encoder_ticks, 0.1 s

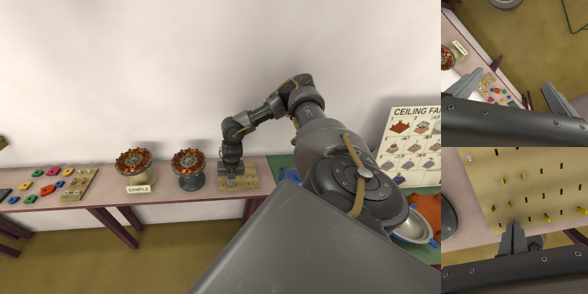R joints 88 61 -121 113 -59 -13 1, 395 -420 45, 0 0 -100, -67 -74 0, 2. L joints 139 10 -138 67 -82 56 130, 583 246 498, 0 0 -100, 0 100 0, 110. Torso joints 790. Base. Head -46 43. Camera 108 -60 691, 51 -53 -68, -72 -69 0
3048,2745,666,3336,1375,1897,2057,2,3624,2167,482,2811,1118,2691,3523,110,790,0,0,2048,1524,2538

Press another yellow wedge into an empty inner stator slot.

3050,2746,666,3337,1373,1898,2057,0,3624,2167,482,2811,1118,2691,3523,110,790,0,0,2048,1524,2538
